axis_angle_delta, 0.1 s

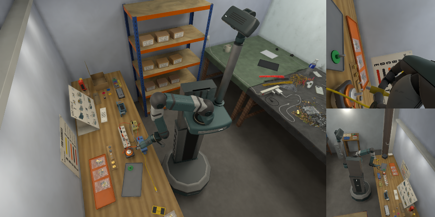R 58 -478 136, -37 -55 -75, 51 -79 34, 1, tips 18 35 106, 19 57 107, 6 45 63. Base. Camera 738 -422 1311, -65 13 -75, 20 98 0

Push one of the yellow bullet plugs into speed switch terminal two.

position: -4.2 0.1 -0.5; rotation: -0.13 0.99 -0.05 9.5; gripper: 0.0; thumb: 0.0 0.6 -0.3; index: 0.1 -0.6 -0.3; middle: 0.0 0.0 0.0
base: 0.0 0.0 0.0
